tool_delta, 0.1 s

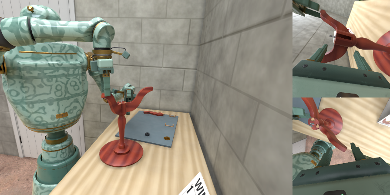R -151 140 567, 3 100 4, 42 2 -91, 59. L -81 249 726, 11 13 -99, -6 99 12, 84. Base. Camera 505, 1 27 96, 100 -4 0

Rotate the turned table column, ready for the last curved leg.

R500500493 L501501495 B500500500
